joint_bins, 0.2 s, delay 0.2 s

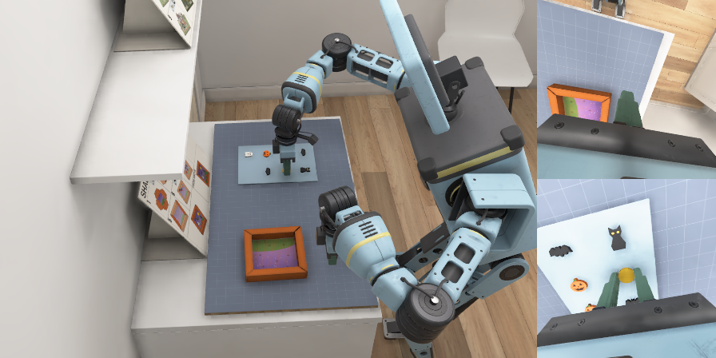R joints 126 41 -108 103 -86 76 -121, 506 -204 32, 0 0 -100, -2 100 0, 27. L joints 120 58 -81 124 97 -99 66, 412 254 134, 0 0 -100, 0 100 0, 0. Torso joints 406. Base. Camera 571 1129 1279, 0 -72 -70, -100 3 -2

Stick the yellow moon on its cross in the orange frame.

134 128 132 129 134 135 130 52 128 128 128 128 128 128 128 0 128 128 128 128
